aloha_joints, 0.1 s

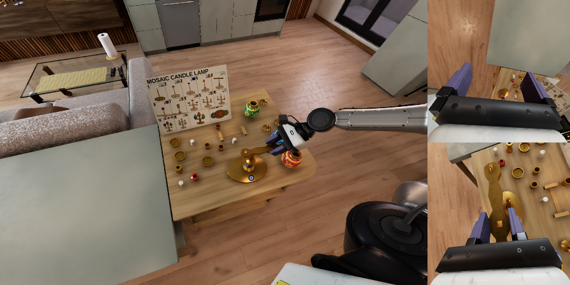R joints 58 109 -88 129 129 -33 108, 298 -413 239, 36 60 -71, 86 -51 0, 36. L joints 116 64 -96 119 108 -99 124, 420 310 445, 0 0 -100, 93 -36 0, 94. Torso joints 395. Base. Camera 212 -46 751, 40 -36 -84, -66 -75 0
[2.022, 1.116, -1.679, 2.069, 1.888, -1.735, 2.170, 1.00, 1.013, 1.901, -1.541, 2.246, 2.253, -0.578, 1.878, 0.38, 0.395, 0.000, 0.000, 0.000]

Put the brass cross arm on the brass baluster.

[2.022, 1.114, -1.679, 2.067, 1.887, -1.735, 2.169, 1.00, 1.003, 1.881, -1.523, 2.245, 2.234, -0.570, 1.909, 0.00, 0.395, 0.000, 0.000, 0.000]
